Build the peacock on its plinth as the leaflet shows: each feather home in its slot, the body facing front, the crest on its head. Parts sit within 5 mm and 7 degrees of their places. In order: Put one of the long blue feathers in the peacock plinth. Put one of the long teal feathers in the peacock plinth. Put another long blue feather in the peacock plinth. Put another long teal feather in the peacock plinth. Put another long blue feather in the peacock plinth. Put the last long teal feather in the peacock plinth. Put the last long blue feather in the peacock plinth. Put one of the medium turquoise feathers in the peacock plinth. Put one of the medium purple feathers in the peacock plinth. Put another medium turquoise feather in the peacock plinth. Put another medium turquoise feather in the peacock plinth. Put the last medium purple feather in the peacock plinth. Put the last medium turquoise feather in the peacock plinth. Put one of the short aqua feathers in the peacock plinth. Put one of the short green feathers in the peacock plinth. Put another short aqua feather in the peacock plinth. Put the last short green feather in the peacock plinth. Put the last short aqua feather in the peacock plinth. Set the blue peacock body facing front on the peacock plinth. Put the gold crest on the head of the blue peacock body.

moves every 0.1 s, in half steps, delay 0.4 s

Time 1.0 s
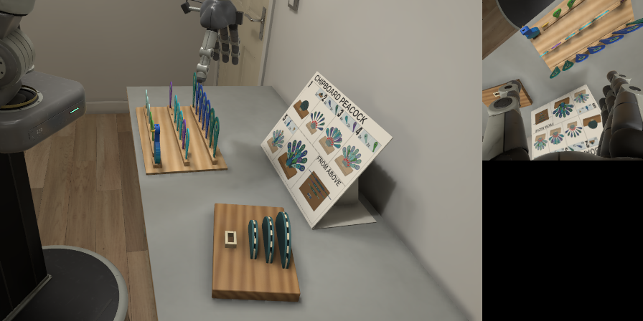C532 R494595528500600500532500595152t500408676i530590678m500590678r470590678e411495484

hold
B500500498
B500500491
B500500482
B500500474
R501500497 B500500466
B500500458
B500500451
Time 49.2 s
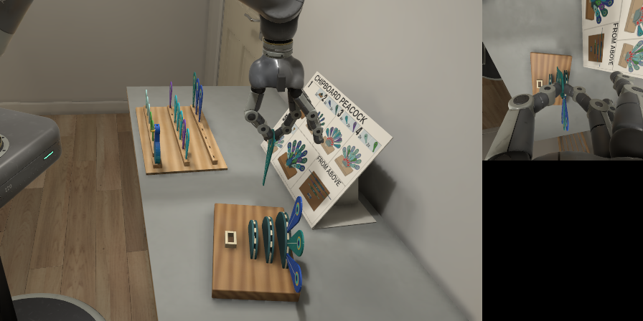C532 R534603449511599501599489506000t500487675i530595676m500508678r470595676e434504428

R520506456
R512512476
R506508490
R501502497
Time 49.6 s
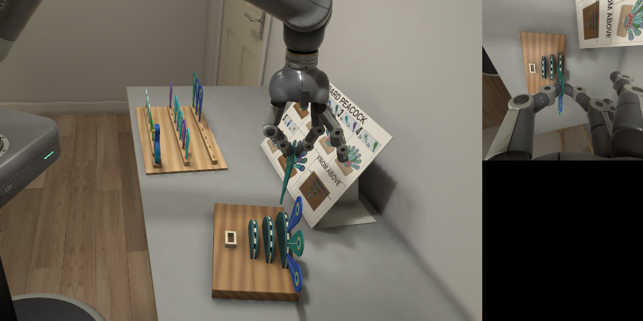C532 R541602433511599501599489504000t500487675i530595676m500508678r470595676e438506423

hold
hold
hold
R498504501
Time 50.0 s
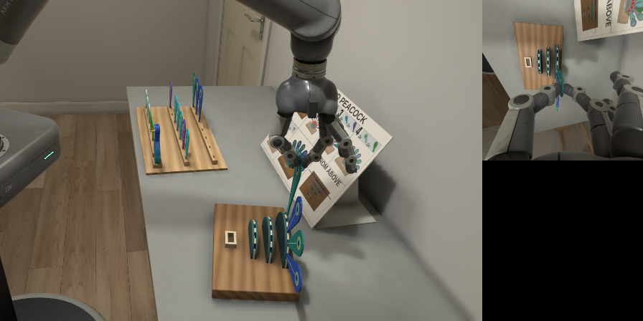C532 R543603428511599500599489503000t500487675i530595676m500508678r470595676e440508421

R497508499501500497500
R498510501
R498510501501500497500
R500512500
R499510498
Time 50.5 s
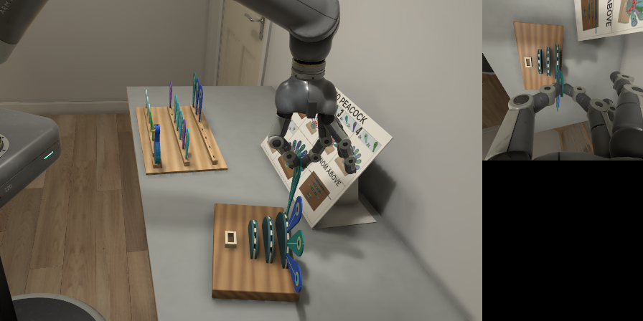C532 R543604428512599500599488503000t500487675i530595676m500508678r470595676e440508421

R499510498
R500510500
R500512500
R500512500
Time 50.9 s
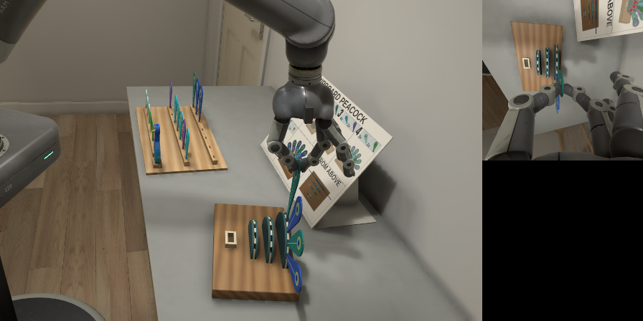C532 R543607428513599501599487503000t500487675i530595676m500508678r470595676e440508421

R500510500
R500510500
R500510500
R500510500
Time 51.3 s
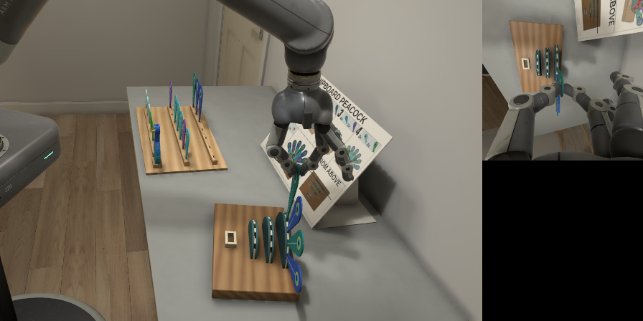C532 R543609428513599501599487503000t500487675i530595676m500508678r470595676e441508421

R500508500
hold
hold
Rt500508497m500487494
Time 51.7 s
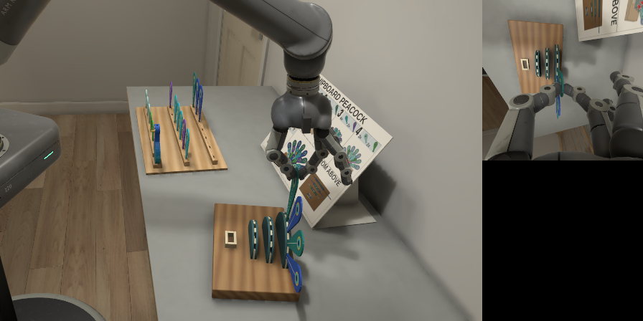C532 R543612428513599501599487503000t500487675i530595676m500508678r470595676e441509421

Rt500504498m500494497
R502500499t500499500m500501500
R500500500t500498500m500502500
Rt500497500m500502500
R497500499t500496500m500503500
R497498499t500494500i500510495m500506500r500510495
R497484499t500496500i500519489r500517491
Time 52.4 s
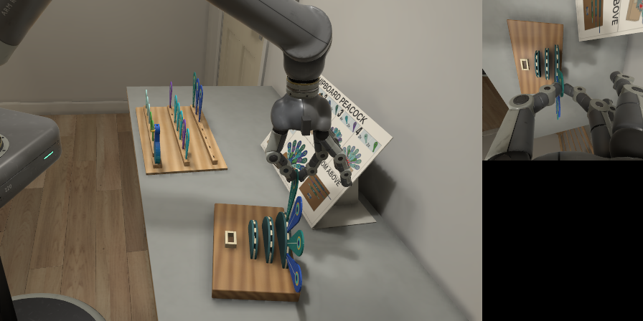C532 R543612428513599501599487503000t500486675i530595676m500510678r470595676e441509421

R496472505t500498500i500520488r500517491
R488468524i500519487r500516489
R481470550t500499500i500513491m500502500r500514490
R473476577498498501500i500509493m500501500r500511491
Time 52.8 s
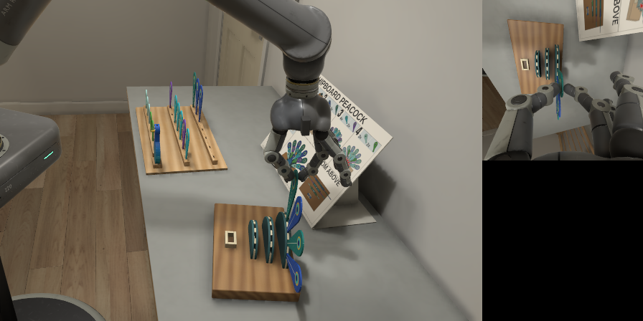C532 R543612428513599501599487503009t500482675i530599674m500514678r470599674e441508421

R465486593498496501500r500507494
R464490598500496500500r500502498
R461494597501496502500i500501499r500505496
R459496598501496502500r500505496
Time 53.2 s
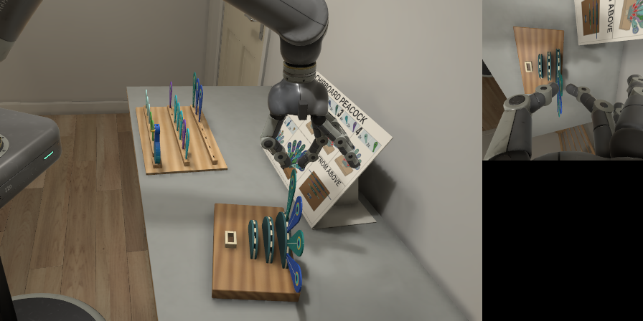C532 R539605435513599501599487503013t500481675i530622660m500517678r470620661e436505424

R458498601500496500500r500504496
R456500602500494500500r500501499
R457500599500494500500r500501499
R456502598501494502500r500503497
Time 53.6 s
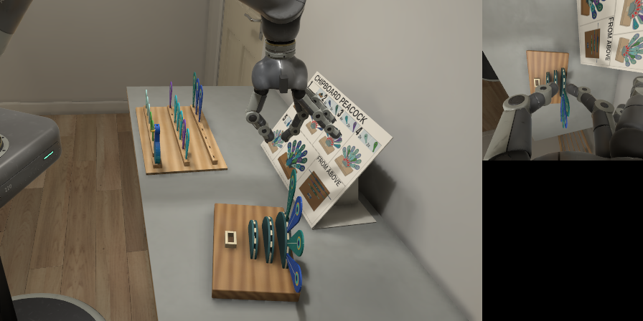C532 R531603457513599501599487506014t500480675i530624657m500517678r470623659e432503431

R455504598501494502500r500503497
R456504598500494500500
R456504598500494500500
R455506598500494500500
